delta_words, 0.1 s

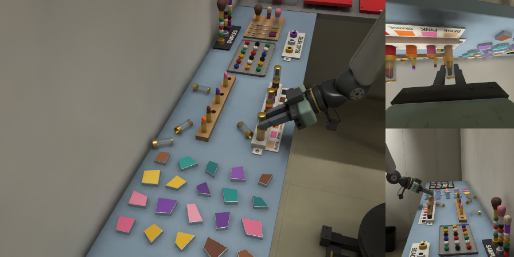R 161 612 752, -87 49 5, -6 0 -100, 20. Base. Camera 689, -2 64 77, 100 3 0

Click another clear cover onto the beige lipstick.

R right 1 down 6 away 1 tipaway 0 close 20
